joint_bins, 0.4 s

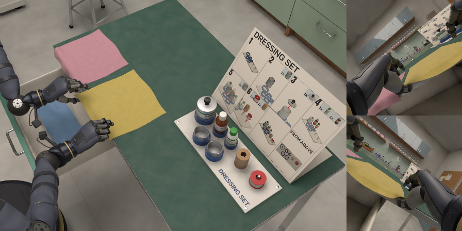R joints 37 54 -85 112 -51 -66 112, 543 -211 845, 77 0 -64, 64 0 77, 27, tips 15 17 124, 15 75 125, 6 44 74, -10 41 66, -22 39 60. L joints 68 16 -120 99 -29 -86 119, 560 -20 847, 76 -13 -64, -63 12 -77, 31, tips 15 -14 125, 15 -76 126, 6 -44 74, -10 -40 66, -22 -39 60. Torso joints 683. Base. Camera 305 -891 1895, 35 46 -82, 79 -61 0

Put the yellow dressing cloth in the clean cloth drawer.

126 128 127 127 125 127 130 48 128 131 128 128 123 128 128 128 128 128 128 128 128 128 128 126 128 127 127 126 127 129 55 128 123 128 128 134 128 128 128 128 128 128 128 128 128 128 128 128 128 128
